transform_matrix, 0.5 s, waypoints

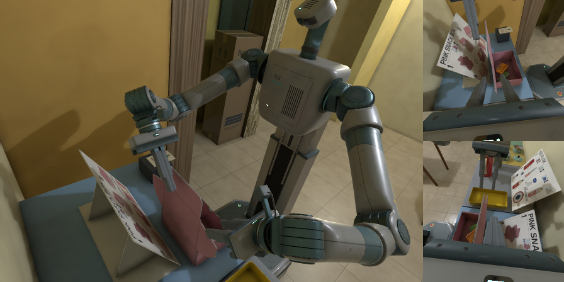R 704 74 1096, 0 67 -74, 100 0 0, 0. L 663 239 1062, 0 -71 -71, -100 0 0, 40. Base. Camera 983 491 1595, -59 -60 -55, -76 63 13
right matrix: 0.002 1.000 -0.005 0.704 0.741 0.002 0.672 0.074 0.672 -0.005 -0.741 1.096; gripper: 0.000
left matrix: -0.003 -1.000 0.003 0.663 -0.708 0.000 -0.707 0.239 0.707 -0.005 -0.708 1.062; gripper: 0.040
base: 0.000 0.000 0.000

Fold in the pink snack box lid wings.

right matrix: 0.003 1.000 -0.004 0.705 0.741 0.001 0.671 0.074 0.671 -0.005 -0.741 1.095
left matrix: -0.003 -1.000 0.002 0.667 -0.707 0.000 -0.707 0.214 0.707 -0.004 -0.707 1.032; gripper: 0.038
